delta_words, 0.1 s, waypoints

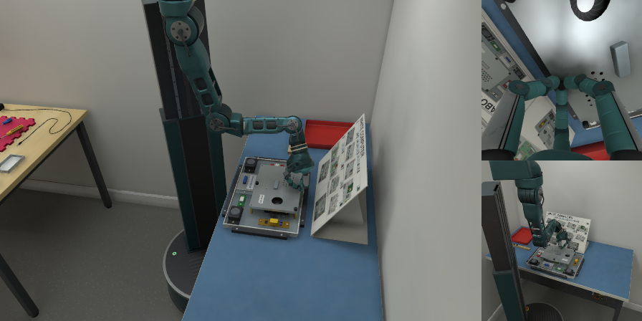R 174 973 1077, 0 100 1, -36 -1 93, 8, tips 0 -13 151, 11 6 151, -11 6 152. Base. Camera 1043, -3 62 79, 100 5 0

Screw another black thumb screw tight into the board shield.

R right 2 up 1 cw 56 close 8t500501500i499499500m501499500 B500500500
